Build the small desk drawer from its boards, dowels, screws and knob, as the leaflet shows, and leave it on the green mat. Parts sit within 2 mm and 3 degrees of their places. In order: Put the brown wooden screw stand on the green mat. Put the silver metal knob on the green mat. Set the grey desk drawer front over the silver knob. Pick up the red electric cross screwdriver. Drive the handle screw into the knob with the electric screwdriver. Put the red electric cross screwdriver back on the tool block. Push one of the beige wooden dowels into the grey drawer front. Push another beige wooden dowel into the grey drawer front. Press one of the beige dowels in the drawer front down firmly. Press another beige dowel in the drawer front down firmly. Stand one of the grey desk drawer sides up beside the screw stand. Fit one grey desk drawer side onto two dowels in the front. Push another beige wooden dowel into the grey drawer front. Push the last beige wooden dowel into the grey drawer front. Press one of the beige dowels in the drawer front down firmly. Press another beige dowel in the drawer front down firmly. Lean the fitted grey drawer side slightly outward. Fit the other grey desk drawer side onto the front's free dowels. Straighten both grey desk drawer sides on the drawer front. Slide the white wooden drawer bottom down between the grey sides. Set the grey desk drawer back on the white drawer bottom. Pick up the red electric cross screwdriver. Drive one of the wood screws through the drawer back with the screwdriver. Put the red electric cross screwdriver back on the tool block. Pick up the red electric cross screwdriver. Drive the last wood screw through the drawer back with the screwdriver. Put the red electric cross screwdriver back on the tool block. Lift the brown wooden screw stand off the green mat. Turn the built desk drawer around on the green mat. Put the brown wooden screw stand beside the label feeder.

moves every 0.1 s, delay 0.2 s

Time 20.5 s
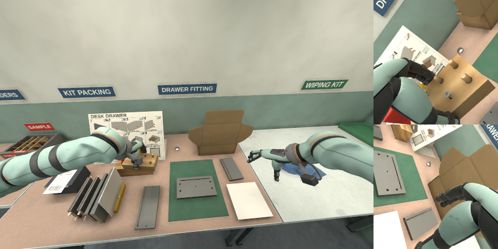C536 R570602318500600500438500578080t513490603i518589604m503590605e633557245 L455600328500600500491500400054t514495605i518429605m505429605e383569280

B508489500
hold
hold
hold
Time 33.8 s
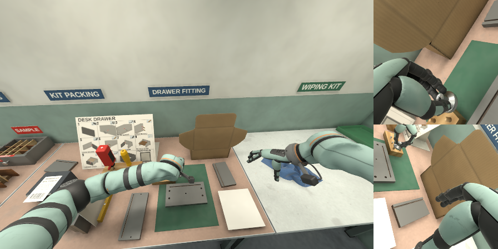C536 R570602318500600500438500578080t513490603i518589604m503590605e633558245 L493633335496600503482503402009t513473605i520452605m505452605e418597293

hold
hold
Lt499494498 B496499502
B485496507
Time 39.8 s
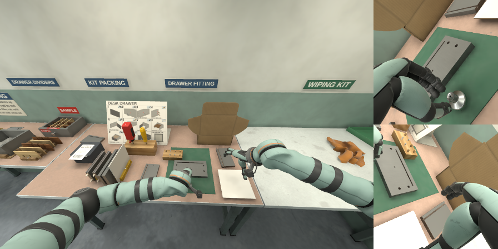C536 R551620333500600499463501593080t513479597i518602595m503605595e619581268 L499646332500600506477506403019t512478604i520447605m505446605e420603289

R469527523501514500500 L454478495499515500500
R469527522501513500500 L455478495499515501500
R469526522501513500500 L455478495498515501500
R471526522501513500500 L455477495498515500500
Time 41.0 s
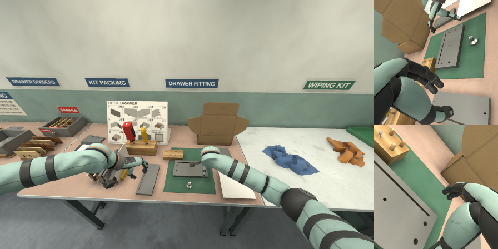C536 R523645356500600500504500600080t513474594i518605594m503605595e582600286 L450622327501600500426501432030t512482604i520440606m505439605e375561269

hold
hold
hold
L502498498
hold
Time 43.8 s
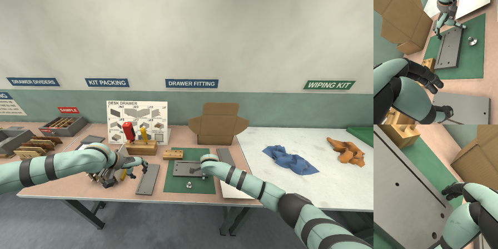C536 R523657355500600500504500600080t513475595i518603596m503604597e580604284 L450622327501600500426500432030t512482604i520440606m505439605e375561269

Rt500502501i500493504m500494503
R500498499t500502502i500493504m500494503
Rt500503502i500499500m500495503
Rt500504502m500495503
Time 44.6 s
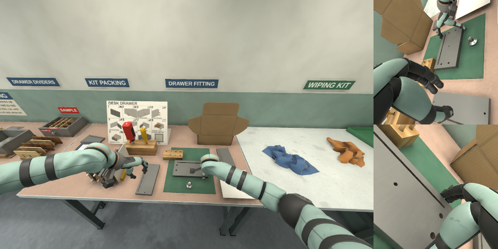C536 R524657356500600501504499600080t513482599i517595600m503594604e580604284 L450622327501600500426500432030t512482604i520440606m505439605e375561269

Rt500519506i500489504m500492502
Rt501524506i500485504m500489502
Rm500488502
Rt501522505i500485504m500488502
R501499499
R499494499499500496500
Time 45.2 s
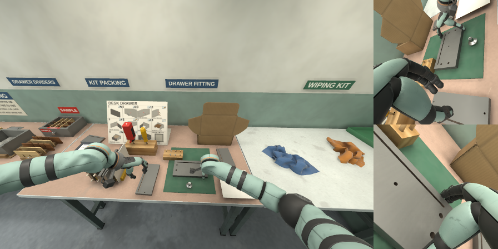C536 R524656356500600500504499600080t513485601i518593601m503593604e580604284 L450622327501600500426501432030t512482604i520440606m505439605e375561269

R497488499499500491500
R494480500500500487500
R492475499500501484500
R492473498500501483500e476489514
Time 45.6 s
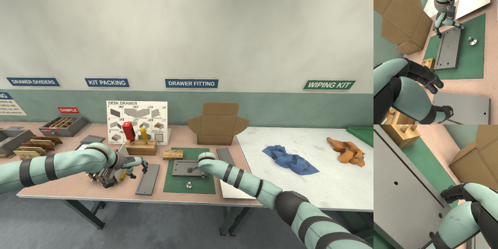C536 R523653355509600499504500600080t513485601i518593601m503593604e578603285 L450622327501600500426500432030t512482604i520440606m505439605e375561269

R492474495499500483500
R494479484499500486500t499521504m500487501
R496485471500500491500
R498492464500500495500t497520503i500484504
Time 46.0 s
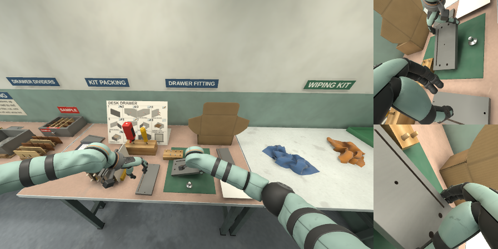C536 R520643354533594498505500600080t515485601i518594601m503593604e569599290 L450622327501600500426500432030t512482604i520440606m505439605e375561269

R499497462
R499499464500500500500e505517484
R500500469500500501500t495518503i500482505m501486502
R502503480500500503500
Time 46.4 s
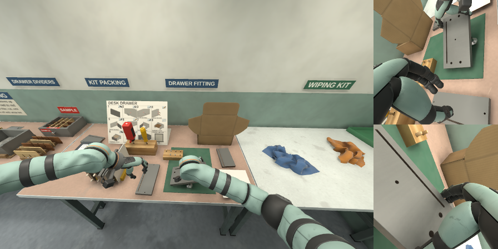C536 R519640339539592498505500600080t515487602i517595601m503594604e568606285 L450622327501600500426500432030t512482604i520440606m505439605e375561269

R504505490499499504500
R503503496499499503500
hold
hold
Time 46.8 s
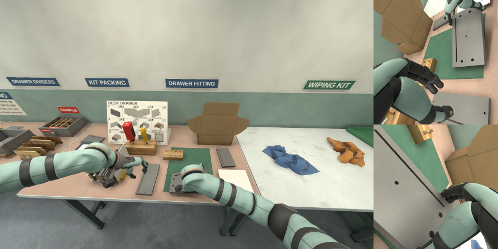C536 R520642332535594499504500600080t513486602i518594601m503594604e571611280 L450622327501600500426500432030t512482604i520440606m505439605e375561269

hold
hold
R501498499499499500500
R502500499499499501500
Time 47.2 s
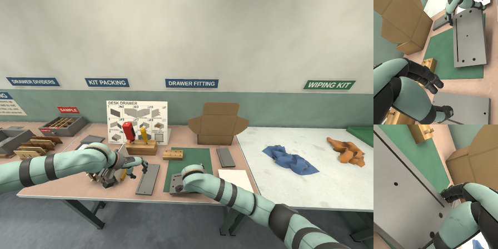C536 R519642332534594498504500600080t512486601i518594601m504594604e572611280 L450622327501600500426501432030t512482604i520440606m505439605e375561269

R503502499500500503500t499518503m500485502
R503503499501500505500
R504504499501500507500
R505505499500500510500
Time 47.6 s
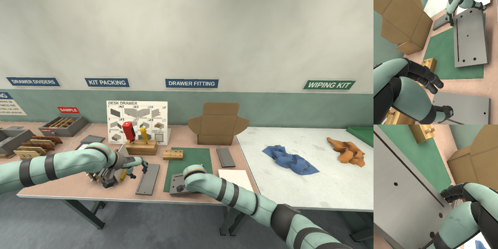C536 R520644332532595498503501600080t512486601i518594601m504594604e573611279 L450622327501600500426500432030t512482604i520440606m505439605e375561269

R505506499500500512500
R505507499501500513500t500517503
R505508499501500513500
R504506499501500511500
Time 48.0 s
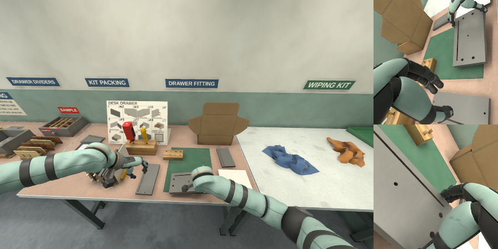C536 R521647332517599499503501600080t512486601i518594601m504594604e580610278 L450622327501600500426501432030t512482604i520440606m505439605e375561269

R503504499500500508500
R502501499500500504500e507497500
hold
hold
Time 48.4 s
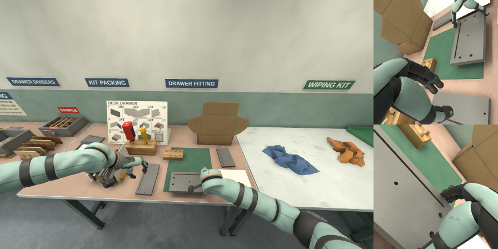C536 R522650332502600499503501600080t513486601i518594601m504593604e587610275 L450622327501600500426500432030t512482604i520440606m505439605e375561269

Li500499500
Rt499516503i499482505 Lt501503501i500495501m500499500
Lt500512502i500486502m500491501
Lt500521501i499478500m499481501
Lt500524498i498478497m498476500
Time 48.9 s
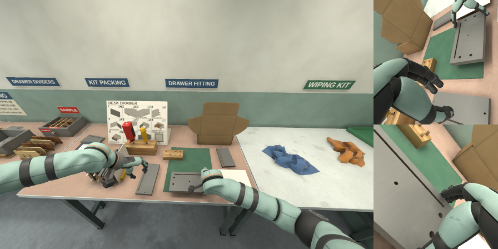C536 R522649332502600500503500600080t513486601i518594601m504593604e588610275 L450622327501600500426500432034t512484605i520436606m505438606e375561269

Lt501517497i498485497m498480499
hold
hold
hold
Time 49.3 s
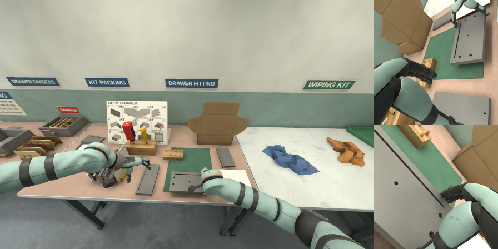C536 R522649332502600500503500600080t513486601i518594601m503593604e588610275 L450622327501600500426500432081t513508604i518412605m504413606e375561269

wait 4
Rt498515503i499481505m500485502
L501494501500499501500t500492501i500508501m500504499
L501484507500497501500m500505499
L502473513500495500500i500506501m500504500
L502463520500493500500i500502500m500505500
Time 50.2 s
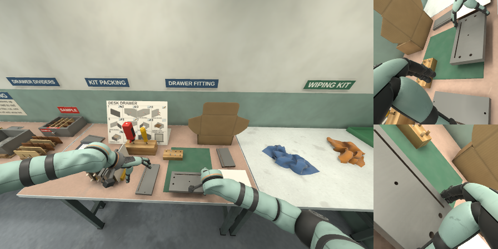C536 R522649332502600500503500600080t513485601i517594601m503593604e588610275 L450621327500600500427500432081t513508604i518413605m503411605e375561269

L502456524500492500500t500495501i500503501m500502501
L502454526501491500500t499500500i500501500m500503500
L499458530501490500500m500502500
L492468536500489500500t500502500
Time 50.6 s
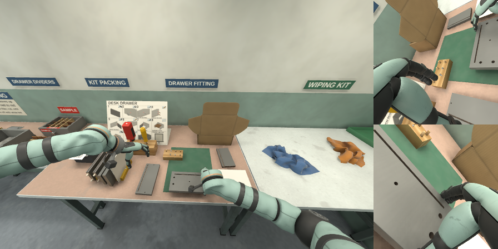C536 R522649332502600500503500600080t513485601i517593602m503592604e588610275 L450606336500600500434500425070t513501604i518420606m503417605e377555273

L485479542500487500500i500499500
L480490545501486500500
L477497545501486500500
L476499545501487501500
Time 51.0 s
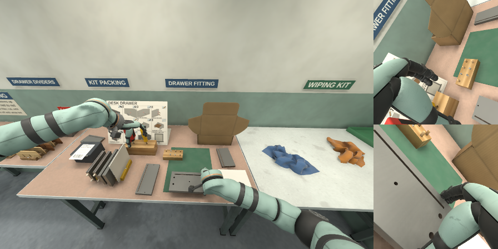C536 R522649332502600500503500600080t513484601i517593602m503592604e587610275 L446592352501600499448500415070t513502605i518420606m503419605e382551280

L476500545501487501500
Rt497517504i501483504 L474502544501486501500
L470506541501485501500
L465510535501484501500
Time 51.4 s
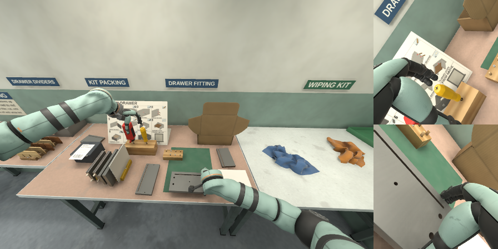C536 R522649332502600500503500600080t513484601i517593602m503592605e588610275 L436592372501600499466500406071t513502605i518419606m503419605e389553288

L465512528501485501500
L471511519502488501500
L480508511502492501500
L490504504501496501500
